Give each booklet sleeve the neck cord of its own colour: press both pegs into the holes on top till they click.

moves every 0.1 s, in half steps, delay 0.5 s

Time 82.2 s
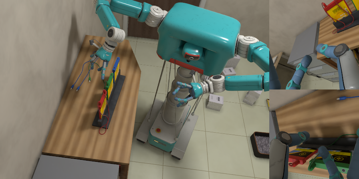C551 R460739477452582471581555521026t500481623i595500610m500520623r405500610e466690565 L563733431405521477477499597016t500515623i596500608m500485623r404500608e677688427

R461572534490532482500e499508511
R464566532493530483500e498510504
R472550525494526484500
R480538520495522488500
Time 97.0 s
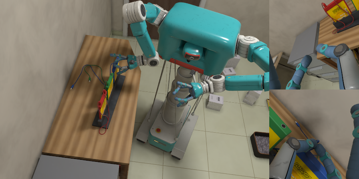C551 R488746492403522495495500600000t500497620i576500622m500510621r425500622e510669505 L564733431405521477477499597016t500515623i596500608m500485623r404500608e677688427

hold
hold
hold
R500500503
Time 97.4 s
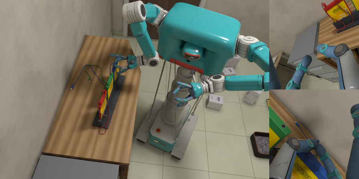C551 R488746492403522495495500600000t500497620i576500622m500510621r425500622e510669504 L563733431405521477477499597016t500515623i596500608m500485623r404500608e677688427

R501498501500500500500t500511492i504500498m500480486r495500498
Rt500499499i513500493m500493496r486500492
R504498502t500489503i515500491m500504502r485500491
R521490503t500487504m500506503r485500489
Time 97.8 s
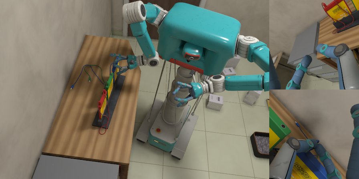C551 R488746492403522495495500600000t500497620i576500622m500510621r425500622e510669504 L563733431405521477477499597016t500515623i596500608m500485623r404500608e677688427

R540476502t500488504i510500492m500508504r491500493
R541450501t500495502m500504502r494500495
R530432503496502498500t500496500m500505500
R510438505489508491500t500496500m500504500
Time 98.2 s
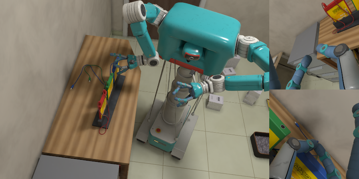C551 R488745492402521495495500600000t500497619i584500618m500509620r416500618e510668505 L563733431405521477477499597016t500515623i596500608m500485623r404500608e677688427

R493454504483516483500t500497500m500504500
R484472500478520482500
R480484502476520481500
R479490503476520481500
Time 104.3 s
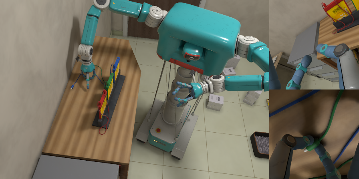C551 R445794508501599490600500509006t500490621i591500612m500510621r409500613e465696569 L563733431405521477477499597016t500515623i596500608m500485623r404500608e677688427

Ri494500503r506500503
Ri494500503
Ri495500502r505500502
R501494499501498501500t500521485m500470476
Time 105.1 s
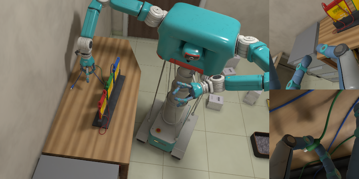C551 R446782508501599490600500508006t500490621i578500620m500510621r421500620e467693574 L563733431405521477477499597016t500515623i596500608m500485623r404500608e677688427

R534410470526480517500
R537408470526480517500
R539408468524480519500e516458446
R540410467524480519500e521454442
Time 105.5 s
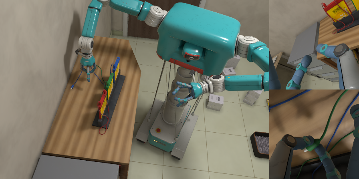C551 R448775506496600497599504514006t500491621i575500622m500510621r425500622e467689570 L563733431405521477477499597016t500515623i596500608m500485623r404500608e677688427

R545416466523478517500e524458439
R545422466522476518500e528462441
R544432469522476518500e531464441
R544440469520476520500
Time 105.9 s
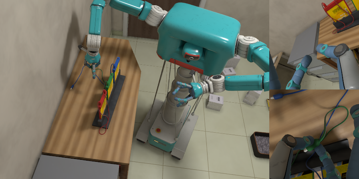C551 R455756500481597515595514530006t500491621i575500622m500510621r425500622e470681560 L563733431405521477477499597016t500515623i596500608m500485623r404500608e677688427

R543452470519476521500
R540464476520476520500
R537472478519474518500
R534478478517474519500
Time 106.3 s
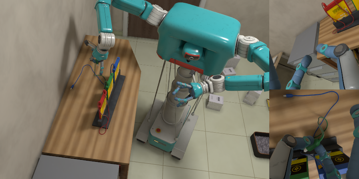C551 R464738492464589526585520548006t500491621i575500622m500510621r425500622e475672548 L563733431405521477477499597016t500515623i596500608m500485623r404500608e677688427

R531484481516474521500
R528490483517474519500
R526494487517474519500e539482463
R523496487517474522500e549472465
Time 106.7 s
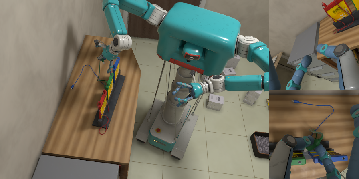C551 R474727485444577531569524568006t500491621i575500622m500510621r425500622e482667536 L563733431405521477477499597016t500515623i596500608m500485623r404500608e677688427

R522496489517474522500e543480467
R519498491517474519500e533492471
R515500492517474519500
R513498494516476521500
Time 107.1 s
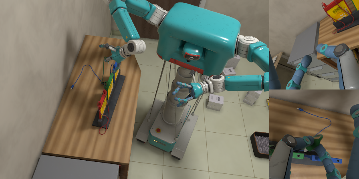C551 R480725481429564528553524581006t500491621i575500622m500510621r425500622e490664527 L563733431405521477477499597016t500515623i596500608m500485623r404500608e677688427

R513498494516476521500
R512498495516474521500
R509498498517474522500
R507502499517476522500
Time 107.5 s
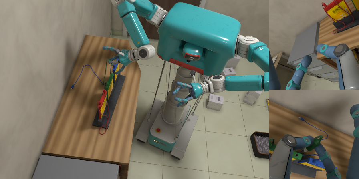C551 R484724478415548520532519593006t500491621i575500622m500510621r425500622e498661521 L563733431405521477477499597016t500515623i596500608m500485623r404500608e677688427

R506514498514478519500
R504530499513480515500
R500544503509488508500
R497554505503496500500
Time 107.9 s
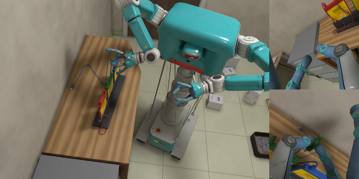C551 R486724476405531508512511599006t500491621i575500622m500510621r425500622e503661516 L563733431405521477477499597016t500515623i596500608m500485623r404500608e677688427

R494550505
R491538505
R493520504
hold
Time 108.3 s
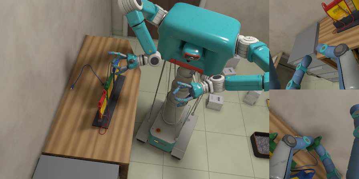C551 R487729475402518495495500600006t500491621i575500622m500510621r425500622e505665510 L563733431405521477477499597016t500515623i596500608m500485623r404500608e677688427

R501498501
hold
hold
hold
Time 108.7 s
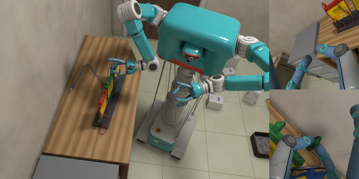C551 R486739476402518494494500600006t500491621i575500622m500510621r425500622e504671506 L563733431405521477477499597016t500515623i596500608m500485623r404500608e677688427

hold
hold
hold
R504510507498502504500
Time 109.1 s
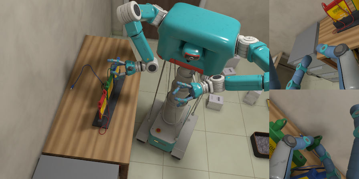C551 R485740476402519494494500600006t500491621i575500622m500510621r425500622e504671506 L563733431405521477477499597016t500515623i596500608m500485623r404500608e677688427

R506520513498502507500
R502522511498502507500
R496516511
R492510509
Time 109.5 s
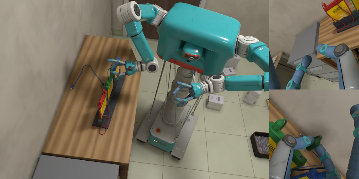C551 R485740476402519494494500600006t500491621i575500622m500510621r425500622e504671506 L563733431405521477477499597016t500515623i596500608m500485623r404500608e677688427

R492508509
R498508504
R503508500
R503510500
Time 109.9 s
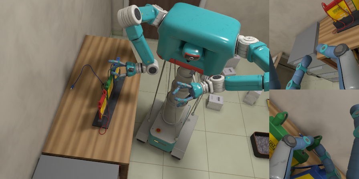C551 R486744477401515496496501600006t500491621i575500622m500510621r425500622e505676503 L563733431405521477477499597016t500515623i596500608m500485623r404500608e677688427

R501512501500500497500
R500514503
R500514503502500496500
R501512501502500496500
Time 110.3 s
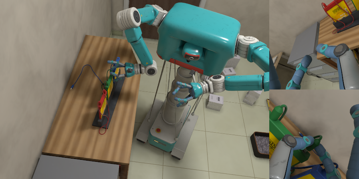C551 R485746478401514495496501600006t500491621i575500622m500510621r425500622e504678502 L563733431405521477477499597016t500515623i596500608m500485623r404500608e677688427

hold
R499506501
R499502501501500499500
hold
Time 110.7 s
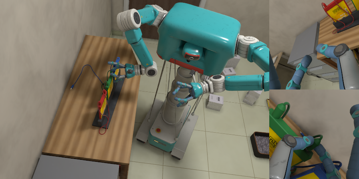C551 R485748478401515495496501600006t500491621i575500622m500510621r425500622e504679502 L563733431405521477477499597016t500515623i596500608m500485623r404500608e677688427

R500504503
hold
hold
R501500501500500500500t500513492m500481488
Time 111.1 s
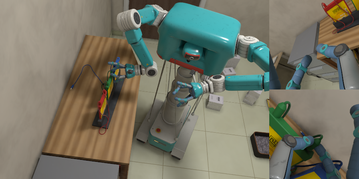C551 R485748478401515495496501600006t500491621i575500622m500510621r425500622e504679502 L563733431405521477477499597016t500515623i596500608m500485623r404500608e677688427

R501498501t500499500m500499500
Rt500499500m500501500
R500496500
R499486501502500493500
R499478501502500487500i501500499r499500499
R500482503i503500499r497500499
hold
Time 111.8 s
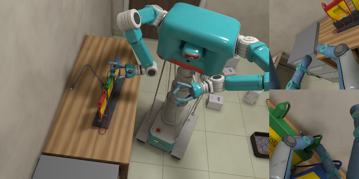C551 R485748478401515495496501600009t500489622i575500622m500511622r425500622e504679502 L563733431405521477477499597016t500515623i596500608m500485623r404500608e677688427

hold
Rt500501502i519500488m500499502r481500488
Rm500498502
Rt500503501m500502501
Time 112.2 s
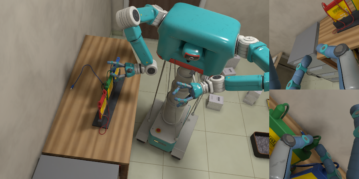C551 R485745478402520496496500600010t500489622i575500621m500512622r425500621e502675505 L563733431405521477477499597016t500515623i596500608m500485623r404500608e677688427

Rt500505500
Rt500504497i501500499m500492496r499500499
Rt500508494i498500502m500482490r503500503
Ri494500505m500481490r505500504
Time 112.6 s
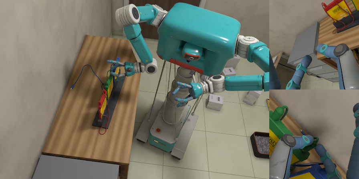C551 R485745478402520496496500600009t500489623i588500615m500512623r413500615e502674505 L563733431405521477477499597016t500515623i596500608m500485623r404500608e677688427

R500502503500500497500t500508495r505500504
R499508501t500507496i494500504m500487493r505500504
R499514501500500494500t500506497i495500504r505500504
R500520503i495500503r506500504
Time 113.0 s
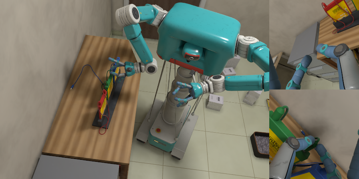C551 R485745478402520496496500600006t500492623i596500609m500511623r404500609e502674505 L563733431405521477477499597016t500515623i596500608m500485623r404500608e677688427

R497520503500500494500t500502499i497500502m500493496r502500501
R494514500i501500499m500495497r499500499
R493508501500500497500i502500498r498500499
R493506501500500497500i503500498r498500499
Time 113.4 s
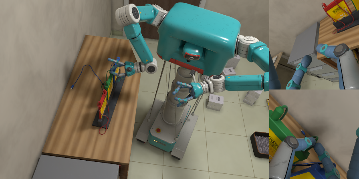C551 R485745479403522496496500600000t500494621i588500615m500508622r411500614e502675505 L564733431405521477477499597016t500515623i596500608m500485623r404500608e677688427

Rr499500499
R493502501i502500499r496500497
R493492501500500503500
R493484501500500506500
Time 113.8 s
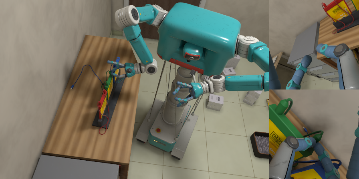C551 R486748479403524496495500600000t500494621i587500616m500507621r412500615e502676505 L564733431405521477477499597016t500515623i596500608m500485623r404500608e677688427

R493484501
hold
Ri501500499
hold
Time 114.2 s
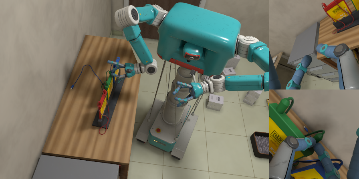C551 R485748479403524496495500600000t500494621i589500614m500507621r410500614e502676505 L563733431405521477477499597016t500515623i596500608m500485623r404500608e677688427

Rt500501500
R499496501t500499501i502500498m500498499r499500499
R501498501t500495502i504500497m500503501r497500498
Rt500492502i506500495m500507502r497500497
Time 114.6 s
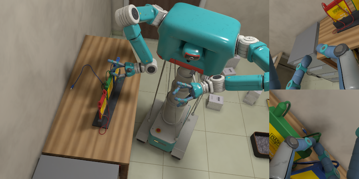C551 R485746479403523496495500600000t500494621i590500614m500507621r408500612e502675505 L563733431405521477477499597016t500515623i596500608m500485623r404500608e677688427

Rt500492502m500508502r497500497
R504498502500500506500t500494501m500507502e518504487
R510498502499500511500t500498501m500503501e524510479
R510498502499500511500m500501500r499500499
Rt500501500
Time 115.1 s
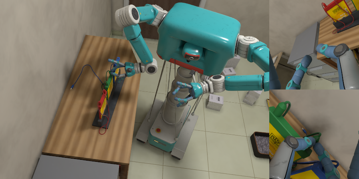C551 R485747479403522496495500600006t500490622i594500611m500509622r406500611e502675505 L563733431405521477477499597016t500515623i596500608m500485623r404500608e677688427

hold
hold
hold
hold
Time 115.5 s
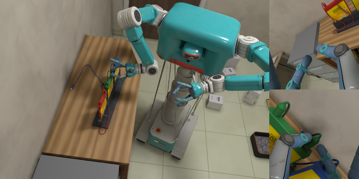C551 R487747479401516496495500600016t500485624i596500608m500515623r404500609e505677502 L563733431405521477477499597016t500515623i596500608m500485623r404500608e677688427

hold
R500488500500500494500
R499482501499498490500
R491486502499498493500
R486492502500500497500
hold
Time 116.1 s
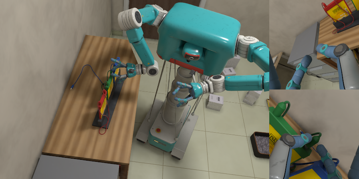C551 R487747479401516496496500600016t500486623i596500608m500515623r404500608e505677502 L563733431405521477477499597016t500515623i596500608m500485623r404500608e677688427

hold
Rt500505500m500496500
Rm500495500
Rt500506500m500495500
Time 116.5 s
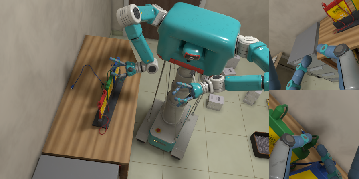C551 R485745479402521495495500600016t500486623i596500608m500515623r404500608e503673506 L563733431405521477477499597016t500515623i596500608m500485623r404500608e677688427

Rt500506500m500494500
Rt500504498m500494497
Rt500509494i496500503m500485491r503500503
Rt500515489i495500504m500477484r505500504
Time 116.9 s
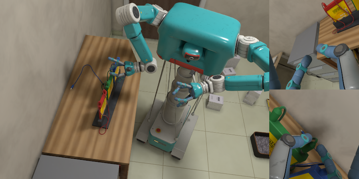C551 R485744479402521495495500600012t500488624i596500608m500513623r404500608e503673506 L563733431405521477477499597016t500515623i596500608m500485623r404500608e677688427

Rt500517488i495500504m500476483r505500504
Rt500518487i495500504m500474481r505500504
R501500501t500520486i495500504m500472478r505500504
R501502501t500521485i494500504m500470476r506500504
